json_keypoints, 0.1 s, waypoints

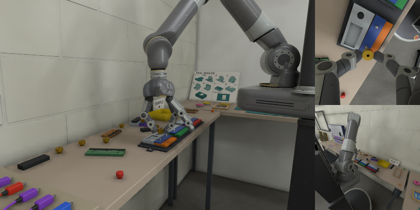R 345 386 878, -4 -3 -100, -81 -58 5, 21, tips 0 -22 176, 30 111 168, 0 22 178, -30 110 168. Base. Camera -129 963 1085, 64 -75 -17, -76 -65 1
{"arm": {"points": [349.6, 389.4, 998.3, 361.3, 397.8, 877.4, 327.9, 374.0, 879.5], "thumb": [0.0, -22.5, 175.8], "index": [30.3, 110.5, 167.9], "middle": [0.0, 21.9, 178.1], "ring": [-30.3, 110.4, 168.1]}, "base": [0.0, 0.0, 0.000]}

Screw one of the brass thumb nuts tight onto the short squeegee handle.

{"arm": {"points": [348.9, 390.2, 992.8, 354.8, 393.7, 872.3, 333.2, 378.6, 873.7], "thumb": [0.0, -19.9, 174.4], "index": [30.3, 111.0, 167.3], "middle": [0.0, 17.5, 176.3], "ring": [-30.3, 110.3, 168.2]}, "base": [0.0, 0.0, 0.001]}
